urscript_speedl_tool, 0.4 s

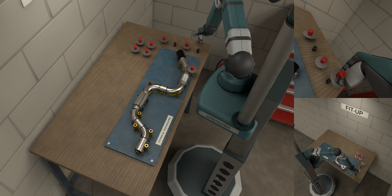R 354 1207 1383, 0 100 1, -1 -1 100, 7, tips 15 31 124, 16 61 126, 7 43 66. Base. Camera 2162, 0 80 60, 100 0 0

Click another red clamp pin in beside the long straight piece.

speedl(in_tool([0.129, -0.140, -0.095, 0.02, 0.00, -0.23]), a=5)
rq_move(255)
set_thumb([0.000, 0.000, 0.000])
set_index([-0.001, 0.003, 0.000])
set_middle([0.000, 0.003, -0.003])
set_base([0.000, 0.000, 0.000])
